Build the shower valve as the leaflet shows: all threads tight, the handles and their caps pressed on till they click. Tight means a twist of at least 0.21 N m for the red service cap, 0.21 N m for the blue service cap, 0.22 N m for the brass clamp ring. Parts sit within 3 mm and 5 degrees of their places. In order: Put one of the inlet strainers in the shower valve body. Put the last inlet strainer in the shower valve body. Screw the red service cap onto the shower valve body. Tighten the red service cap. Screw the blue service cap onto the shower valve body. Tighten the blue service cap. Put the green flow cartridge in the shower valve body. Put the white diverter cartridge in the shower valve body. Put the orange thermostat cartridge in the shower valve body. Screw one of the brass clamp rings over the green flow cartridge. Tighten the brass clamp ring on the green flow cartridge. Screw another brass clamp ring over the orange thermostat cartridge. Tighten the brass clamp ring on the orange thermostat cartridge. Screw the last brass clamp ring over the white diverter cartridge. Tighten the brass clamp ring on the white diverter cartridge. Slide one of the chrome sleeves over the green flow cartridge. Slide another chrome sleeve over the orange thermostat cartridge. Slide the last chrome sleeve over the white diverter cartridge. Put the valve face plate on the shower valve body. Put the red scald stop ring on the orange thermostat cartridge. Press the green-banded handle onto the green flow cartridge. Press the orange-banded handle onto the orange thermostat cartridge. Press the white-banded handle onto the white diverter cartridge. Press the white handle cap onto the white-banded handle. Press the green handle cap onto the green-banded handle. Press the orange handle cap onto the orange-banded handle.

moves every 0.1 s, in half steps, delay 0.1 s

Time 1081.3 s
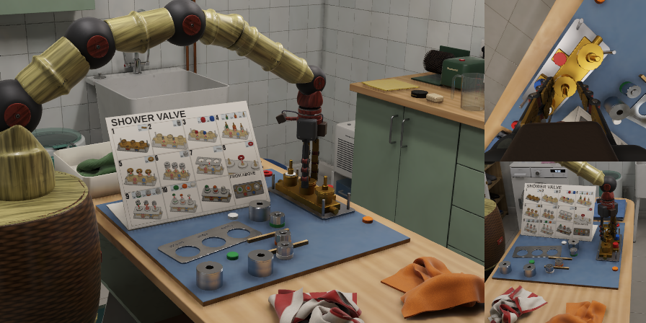C519 R546668706500600500462500408050e463553657

R498496501502604499500
R498496501502602499500
R498496501502602499500
R498496501503602498500
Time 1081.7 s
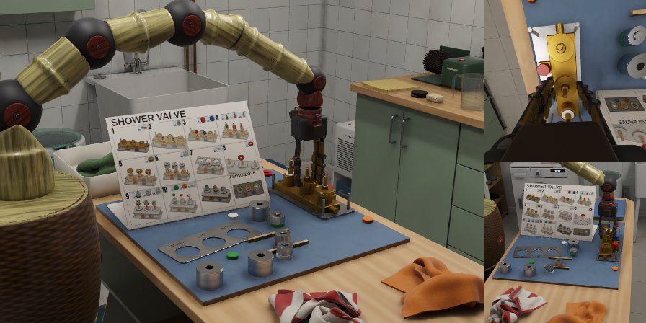C519 R546668706500600499409499459050e463553658

R500496500503592498500
R500496500502576499500
R500496500502552499500
R500496500502532499500
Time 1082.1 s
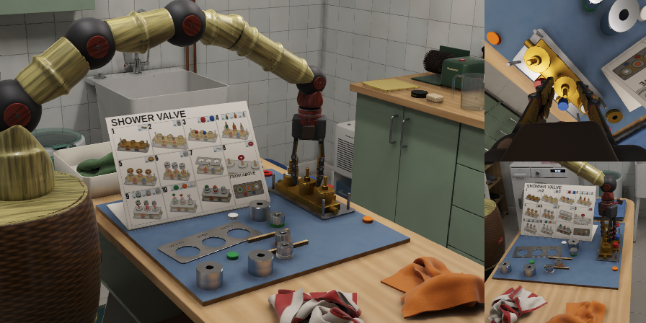C519 R546668706499600500402499519050e463553657

R500496500502524499500
R500496500502522499500
hold
R499496498
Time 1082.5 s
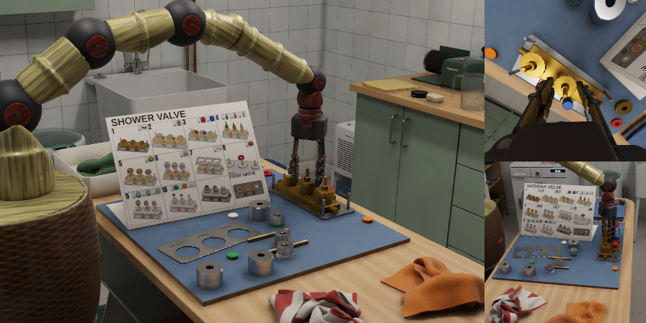C519 R546668706500600500406500534051e463553657

hold
hold
R499496498502502499510
R499496498500502500508
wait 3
